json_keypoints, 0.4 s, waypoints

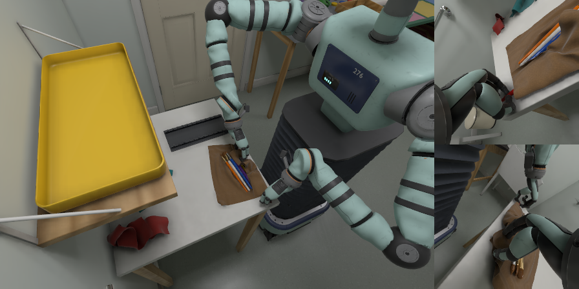R 385 -55 16, 0 0 -100, 0 100 0, 36, tips 12 15 105, 18 63 105, 4 63 105. L 379 148 -2, 0 0 -100, -98 -21 0, 0, tips 15 -31 90, 16 -44 91, 5 -38 53. Base. Camera 676 337 709, -26 -53 -80, -91 40 3
{"right": {"points": [384.9, -55.7, 135.7, 384.8, -83.3, 15.7, 384.8, -27.5, 15.8], "thumb": [12.5, 14.9, 104.9], "index": [17.7, 63.4, 105.4], "middle": [3.6, 63.4, 105.1]}, "left": {"points": [379.5, 148.0, 117.9, 369.6, 145.5, -2.1, 389.2, 149.8, -2.2], "thumb": [14.7, -31.1, 90.3], "index": [15.9, -44.4, 91.2], "middle": [5.4, -37.7, 53.1]}, "base": [0.0, 0.0, 0.000]}

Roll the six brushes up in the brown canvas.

{"right": {"points": [384.6, -55.9, 132.7, 384.6, -83.6, 12.6, 384.6, -27.8, 12.7], "thumb": [12.6, 14.9, 104.9], "index": [18.3, 63.2, 105.6], "middle": [3.1, 64.0, 105.6]}, "left": {"points": [379.6, 148.1, 117.7, 369.7, 145.7, -2.3, 389.2, 150.0, -2.3], "thumb": [17.7, -43.3, 85.8], "index": [19.8, -29.5, 77.4], "middle": [5.4, -37.3, 53.4]}, "base": [-0.1, 0.0, 0.000]}
